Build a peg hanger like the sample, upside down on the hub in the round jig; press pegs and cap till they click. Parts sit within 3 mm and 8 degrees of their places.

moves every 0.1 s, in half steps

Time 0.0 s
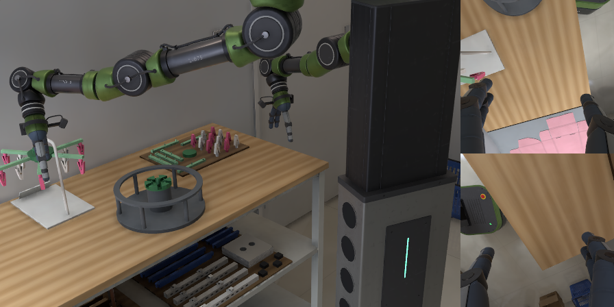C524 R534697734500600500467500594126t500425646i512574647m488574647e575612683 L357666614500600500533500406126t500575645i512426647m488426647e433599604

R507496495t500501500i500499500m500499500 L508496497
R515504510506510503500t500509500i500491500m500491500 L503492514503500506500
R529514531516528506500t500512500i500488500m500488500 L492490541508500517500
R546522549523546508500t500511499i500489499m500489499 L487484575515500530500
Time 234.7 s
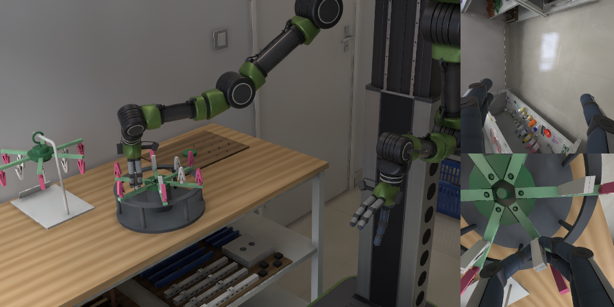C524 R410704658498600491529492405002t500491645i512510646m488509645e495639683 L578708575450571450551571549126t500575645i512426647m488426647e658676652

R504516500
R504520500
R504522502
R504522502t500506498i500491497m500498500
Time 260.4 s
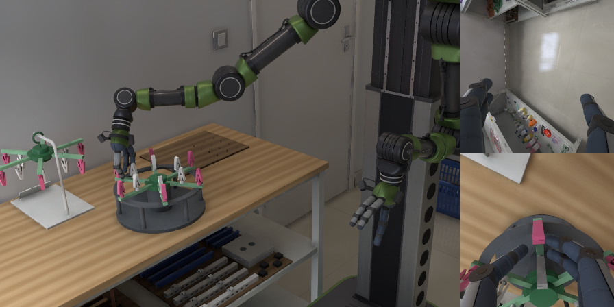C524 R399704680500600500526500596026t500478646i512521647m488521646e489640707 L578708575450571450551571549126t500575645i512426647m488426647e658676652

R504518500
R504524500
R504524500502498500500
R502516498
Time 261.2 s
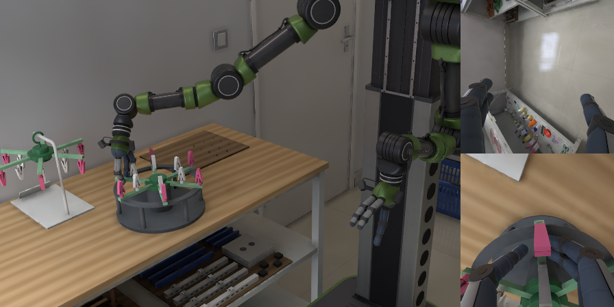C524 R398709679500600500526500597026t500478646i512521647m488521646e488638706 L578707575450571450551571549126t500575645i512426647m488426647e658676652

hold
R502496498
hold
hold
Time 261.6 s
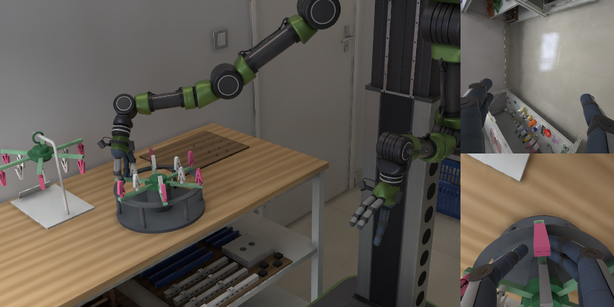C524 R398709679500600500526500597026t500478646i512521647m488521646e488638706 L578707575450571450551571549126t500575645i512426647m488426647e658676652

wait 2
R506498505
R507494509
R507476509
R505452507
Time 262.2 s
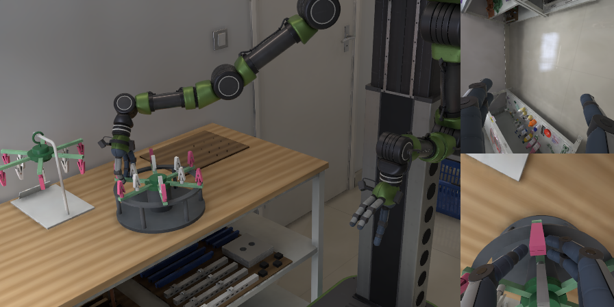C524 R399709679500600500526500597026t500478646i512521647m488521646e488639706 L578708575450571450551571549126t500575645i512426647m488426647e658676652

R504422502
R506400501
R520394496
R543402490
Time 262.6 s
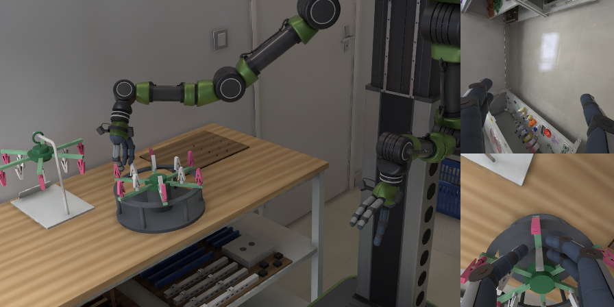C524 R399695680500600500526500597026t500478646i512521647m488521646e490642707 L578707575450571450551571549126t500575645i512426647m488426647e658676652

R585428478
R620450469
R648472462
R663484458
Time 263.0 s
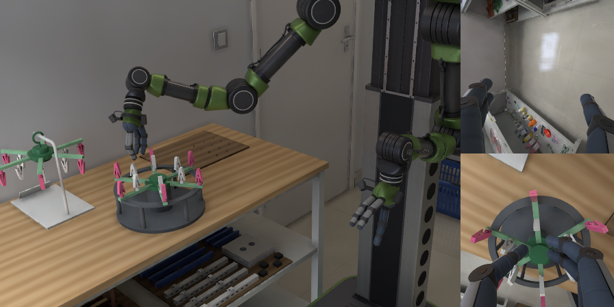C524 R414686676499600500526500597026t500478646i512521647m488521646e501654705 L578708575450571450551571549126t500575645i512426647m488426647e658676652

R667496458
R667504458
R663514460
R652528463
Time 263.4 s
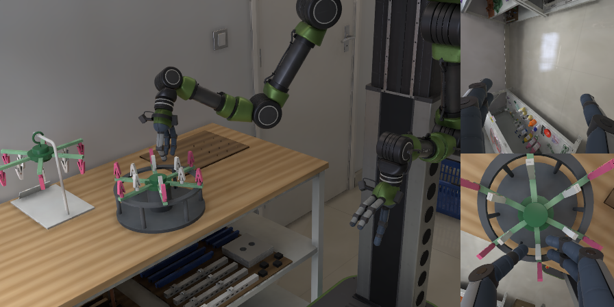C524 R439686669499600500526500597026t500478646i512521647m488521646e520667705 L578707575450571450551571549126t500575645i512426647m488426647e658676652

R615552471
R572576481
R535590491
R517590496
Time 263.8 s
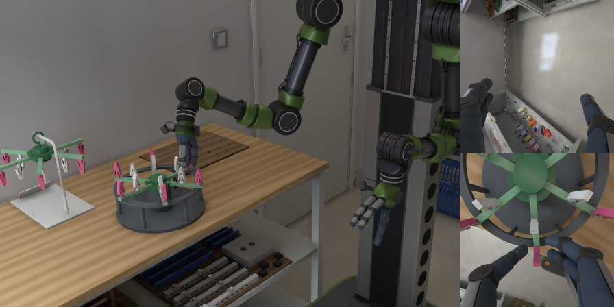C524 R454696665500600500526500597026t500478646i512521647m488521646e534673706 L578708575450571450551571549126t500575645i512426647m488426647e658676652

R508566501
hold
hold
hold
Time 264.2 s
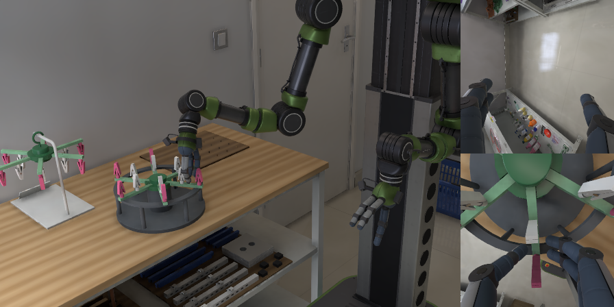C524 R454704665500600500526500597026t500478646i512521647m488521646e537674707 L578708575450571450551571549126t500575645i512426647m488426647e658676652

hold
hold
R500510500
R500520500
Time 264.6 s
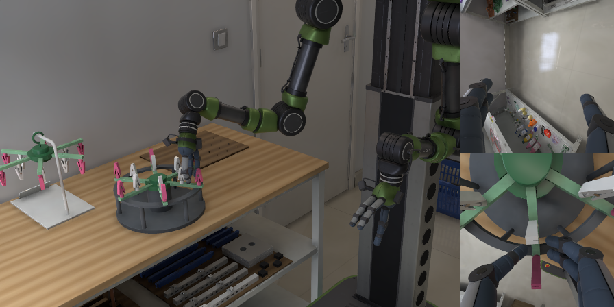C524 R454705665500600500526500597026t500478646i512521647m488521646e538674707 L578708575450571450551571549126t500575645i512426647m488426647e658676652

R502528500
R502528500500502502500
R502520502
R504510504
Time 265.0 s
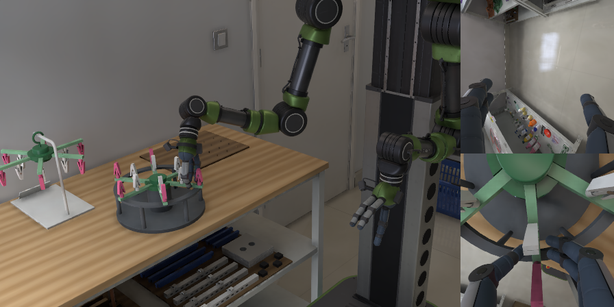C524 R454709665500600500527500596026t500478646i512521647m488521646e539675707 L578708575450571450551571549126t500575645i512426647m488426647e658676652

R503504506
R503500508
hold
hold
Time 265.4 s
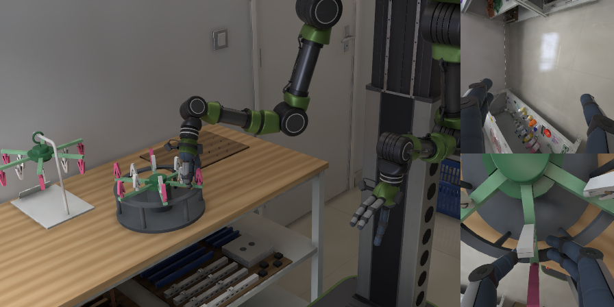C524 R454709666499600500527500596026t500478646i512521647m488521646e540675708 L578708575450571450551571549126t500575645i512426647m488426647e658676652

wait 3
R502498496
R501494492
R501478492
R500458496
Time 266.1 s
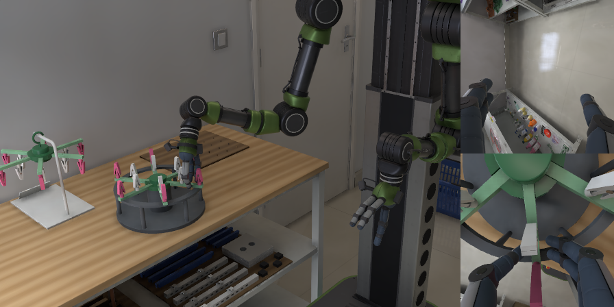C524 R454709665499600500527500596026t500478646i512521647m488521646e539675707 L578708575450571450551571549126t500575645i512426647m488426647e658676652

R500434498
R502414502
R505398515498500504500
R509388531497500508500
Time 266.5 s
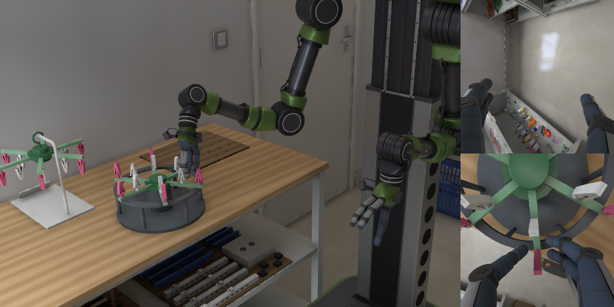C524 R454697665499600500527500596026t500478646i512521647m488521646e536674706 L578708575450571450551571549126t500575645i512426647m488426647e658676652

R513380548495500512500
R516374560495500514500
R516372564494500516500
R516378564496500518500
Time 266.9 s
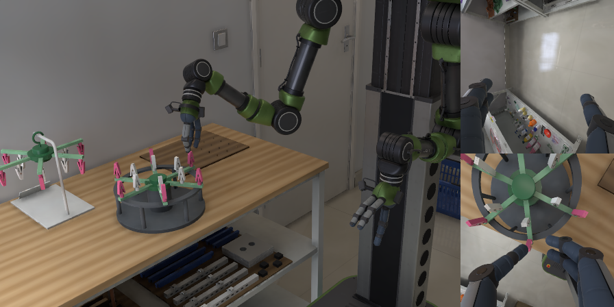C524 R456678673491600497527505596026t500478646i512521647m488521646e534673708 L578708575450571450551571549126t500575645i512426647m488426647e658676652

R515398558496500516500
R513424550497500512500
R509454533
R506476517500500504500
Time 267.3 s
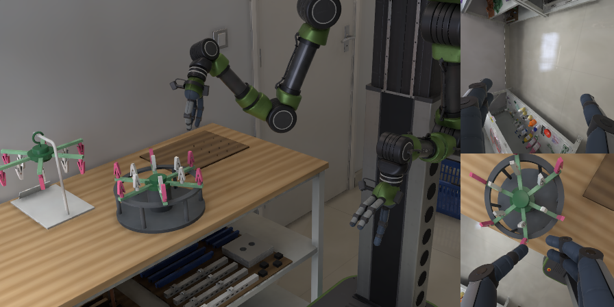C524 R458664681484599495526509596026t500478646i512521647m488521646e531672710 L578708575450571450551571549126t500575645i512426647m488426647e658676652

R503490506
hold
hold
Rt500496500i500504500m500504500
Rt500488500i500513500m500512500
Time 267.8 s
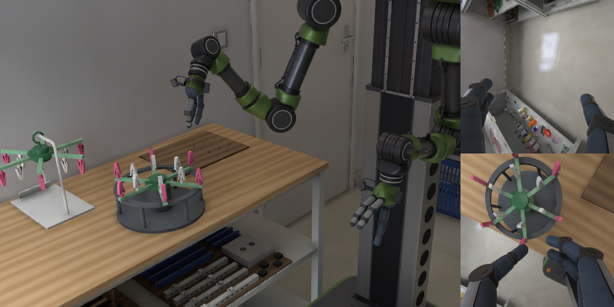C524 R458663682483598495526509596028t500477646i512522647m488522646e531672710 L578708575450571450551571549126t500575645i512426647m488426647e658676652

Rt500480500i500520500m500520500
Rt500478500i500523500m500522500
Rm500516500
hold
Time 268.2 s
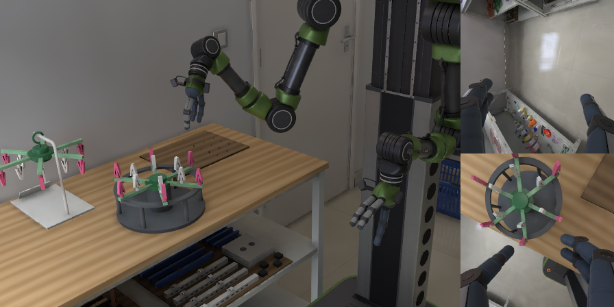C524 R458663682483598495526509596069t500456646i512543647m488542647e531672710 L578708575450571450551571549126t500575645i512426647m488426647e658676652

hold
hold
hold
hold
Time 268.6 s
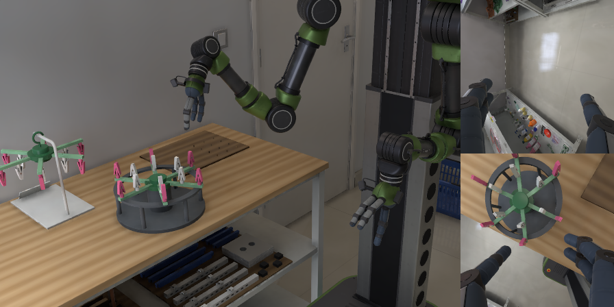C524 R458663682483598495526509596079t500452646i512548647m488548647e531672710 L578708575450571450551571549126t500575645i512426647m488426647e658676652

hold
hold
hold
hold
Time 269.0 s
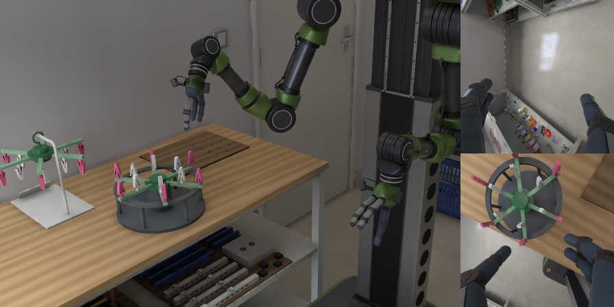C524 R458663682483598495526509596079t500451646i512548647m488548647e531672710 L578708575450571450551571549126t500575645i512426647m488426647e658676652

done
